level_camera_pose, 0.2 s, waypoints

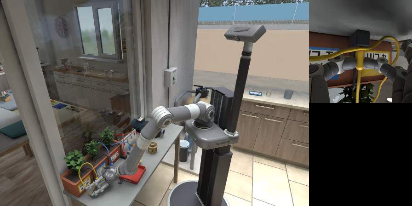R -401 960 876, -87 49 9, -11 -2 -99, 10, tips 0 -19 157, 30 93 177, 0 15 160, -30 92 177. Base. Camera 1018, 0 41 91, 100 1 0
R400740469413549509489498401010t500500500i500500500m500500500r500500500 B500500500

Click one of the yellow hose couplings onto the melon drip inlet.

R400740469413549509489498401000t500504498i500501499m500493496r500501499
